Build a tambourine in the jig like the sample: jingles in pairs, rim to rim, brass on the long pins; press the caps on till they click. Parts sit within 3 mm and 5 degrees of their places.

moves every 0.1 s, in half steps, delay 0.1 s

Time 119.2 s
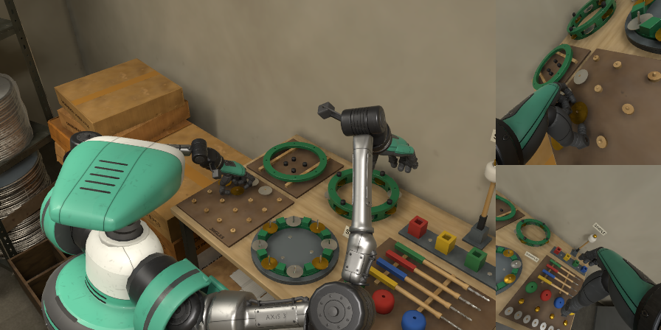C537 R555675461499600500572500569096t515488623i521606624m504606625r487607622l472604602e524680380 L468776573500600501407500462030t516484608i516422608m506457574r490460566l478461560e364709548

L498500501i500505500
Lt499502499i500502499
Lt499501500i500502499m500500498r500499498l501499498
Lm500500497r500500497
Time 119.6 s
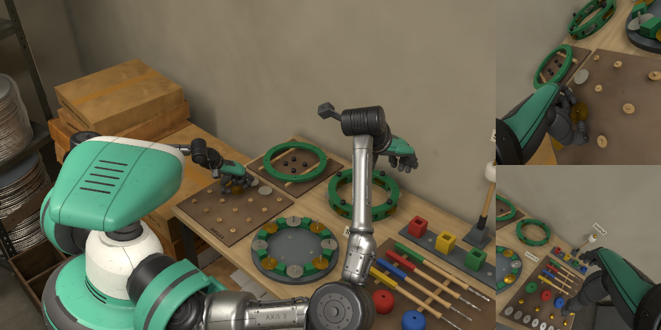C537 R555675461499600500572500569096t515488623i521606624m504606625r487607622l472604602e524680380 L468776573500600501407500462023t516479606i516426608m506457574r490460566l478461560e364709548

Lt500498500i500502500m500500497l501500497
Lt501498500m500500497r500500497l500500498
Li500503500l500500498
L500500500m500500498
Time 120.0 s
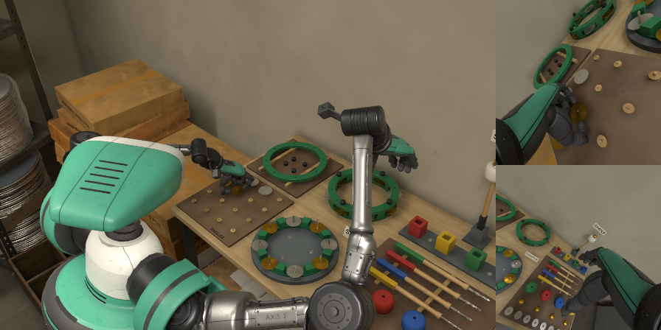C537 R555675461499600500572500569096t515488623i521606624m504606625r487607622l472604602e524680380 L468776573500600501407500462023t516480606i516427607m506456570r491460562l479461556e364709548

Lr499499499l500499499
hold
L500498500
L500494500
L500482500
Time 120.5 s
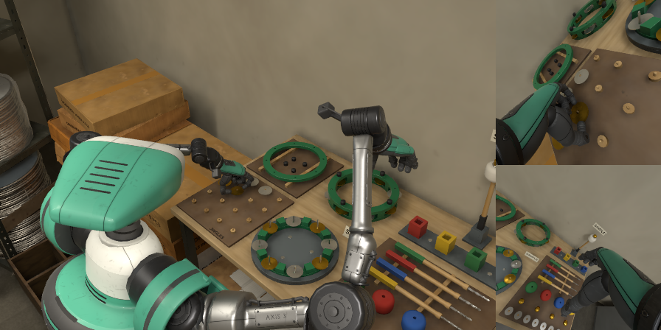C537 R555675461499600500573500569096t515488623i521606624m504606625r487607622l472604602e524680380 L468776573500600501407500462023t517480607i516427608m506456568r490459561l478460555e364709548

L503468497
L517446486t500497499
L533436471e521478506
L559446452e545480509
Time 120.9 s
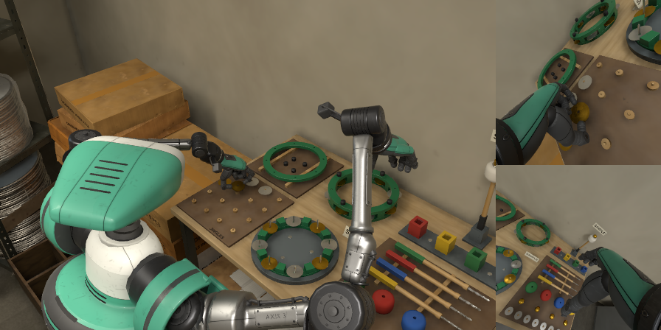C537 R555675461499600500573500569096t515488623i521606624m504606625r487607622l472604602e524680380 L470768571500600501407500462023t517480607i516427608m506456568r490459561l478460555e364708548

L579470438e563490509
L589488429e577498508
L591496428e586500503
L589498429e588502499
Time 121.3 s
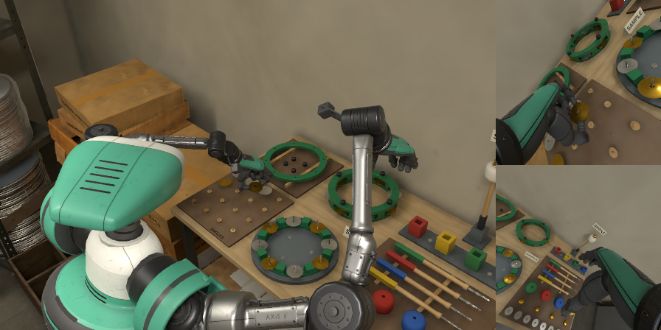C537 R555675461499600500573500569096t515488623i521606624m504606625r487607622l472604602e524680379 L486762559499600501407500462023t517479606i516427608m506456568r490459561l478460555e376705550

L590498426499500498500e590500492
L588502428e591502486
L591498428e592502479
L588500428e594504472
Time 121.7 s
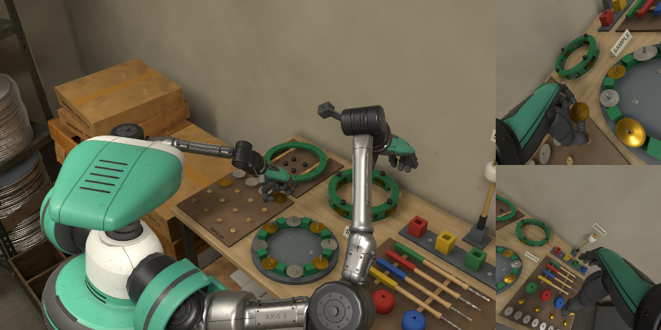C537 R555675461499600500572500569096t515488623i521606624m504606625r487607622l472604602e524680379 L504762544499600500407499462023t517479606i516427608m506456568r490459561l478460555e395705548

L588500428e594504465
L584502431e587504460
L576504438e579506457
L558506454e558506464
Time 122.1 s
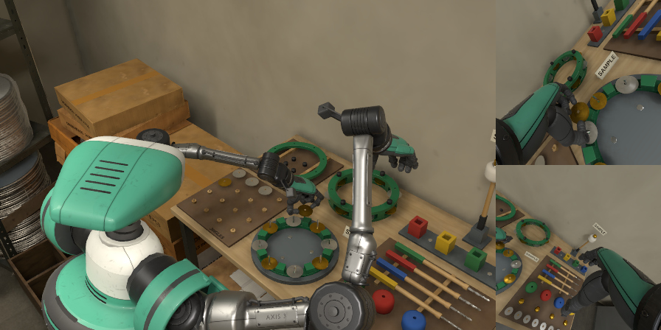C537 R555675461499600500573500569096t515488623i521606624m504606625r487607622l472604602e524680380 L522763529499600500407499462023t517479606i516427608m506456568r490459561l478460555e415706541

L537508469
L515508487
L505502496
hold
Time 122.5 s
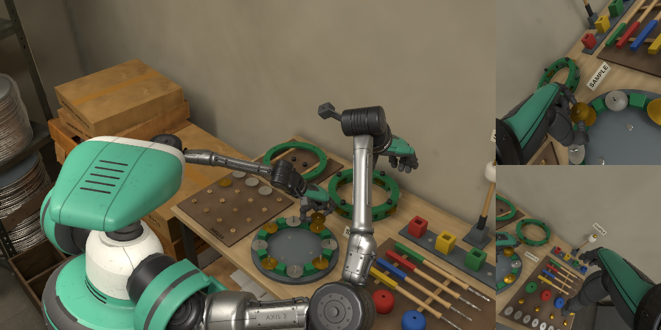C537 R555675461499600500573501569096t515488623i521606624m504606625r487607622l472604602e524680380 L529764524499600501407500462023t517479606i516427608m506456568r490459561l478460555e424707535

hold
L498502501488500492500
L497508503480500486500
L495514504484500490500
L498518501
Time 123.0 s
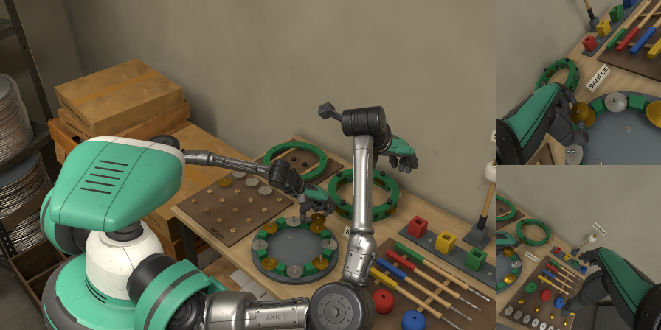C537 R555675461499600500573500569096t515488623i521606624m504606625r487607622l472604602e524680379 L529765524504600493407502462023t517479606i516427608m506456568r490459561l478460555e421709537

L499522498
L500524497
L500524500
L498524501
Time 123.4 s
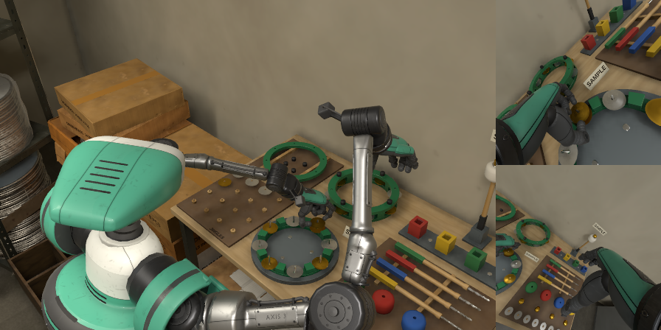C537 R555675461499600500573500569096t515488623i521606624m504606625r487607622l472604602e524680380 L529769523506599491407502462023t517479606i516427608m506456568r490459561l478460555e420712537

L498516501
hold
hold
hold
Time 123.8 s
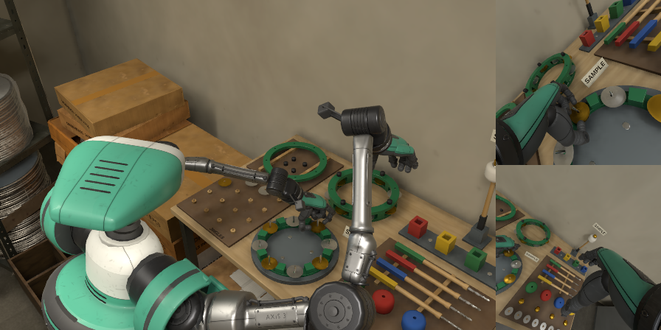C537 R555675461499600500572500569096t515488623i521606624m504606625r487607622l472604602e524680380 L529773524506599491407502462023t517479606i516427608m506456568r490459561l478460555e420714537

Lt500498500
Lt499502501i500499500m500500502r500500502l500500501
Lt499505502i499495501m500500505r500501503l501502503
Lt498506502i499494501m500500505r500502503l500501504
Lt499504501i499494501m500500504r500501503l501501503
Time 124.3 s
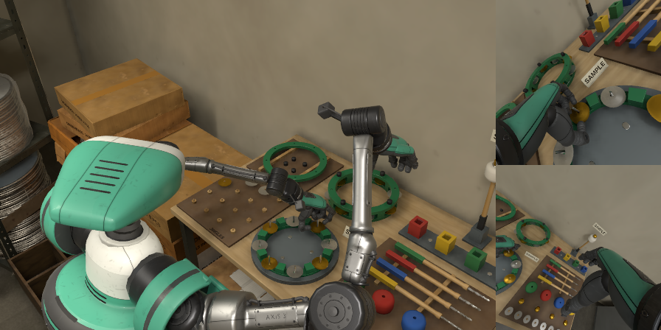C537 R555675461499600500572500569096t515488623i521606624m504606625r487607622l472604602e524680380 L529773524506599491407502462024t516480607i516427608m506457570r490459562l478460556e420714537

Lt500502500i500498500l500500502
hold
Lr500499501
L500490500
L500472500
